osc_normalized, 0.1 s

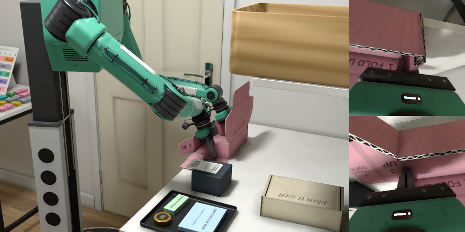R 528 75 18, 39 -12 -91, 30 95 0, 3. L 614 290 24, 50 -18 -85, 34 94 1, 10. Base. Camera 547 -1505 749, -11 93 -34, 99 12 1

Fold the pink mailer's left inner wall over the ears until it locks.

[0.000, 0.000, 0.000, 0.000, 0.000, 0.000, 0.99, -0.023, 0.007, 0.043, -0.025, -0.063, 0.001, 0.76, 0.000, 0.000, 0.000]
